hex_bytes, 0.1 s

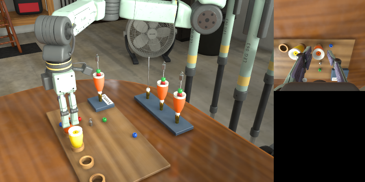R -198 423 606, -1 100 0, -51 -1 86, 49. Base. Camera 1258, 0 49 87, 100 -1 0

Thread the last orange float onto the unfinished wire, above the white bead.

7FD7FD827800800800C02800800800
